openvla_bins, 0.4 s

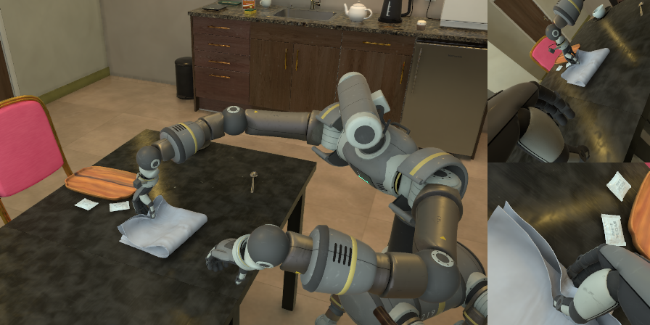R -293 168 1430, 39 89 23, -79 19 58, 15, tips 14 29 103, 18 59 105, 3 54 106, -11 57 103, -25 58 93. L -26 231 963, -12 80 59, 60 53 -60, 36, tips 13 -15 104, 18 -64 105, 3 -64 105, -11 -64 102, -23 -66 91. Camera 865, 1 -88 -48

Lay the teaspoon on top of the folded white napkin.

127 126 128 128 128 128 128 128 127 128 128 129 128 128 130 127 128 131 128 129 131 127 128 128 128 128 128 128 115 128 128 128 128 128 128 128 128 128 128 128 128 128 128 128
